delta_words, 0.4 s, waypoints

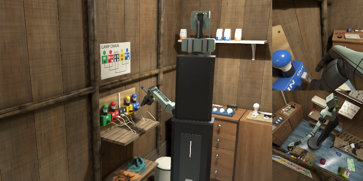R 64 687 2408, -55 78 29, 52 5 85, 14, tips 20 33 148, 21 80 150, 8 52 89, -13 49 80. Base. Camera 843, 0 22 97, 100 0 0

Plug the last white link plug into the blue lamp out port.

R right 43 up 21 near 39 ccw 16 close 1t500500501i500500500m500500501r500500500 B500500500
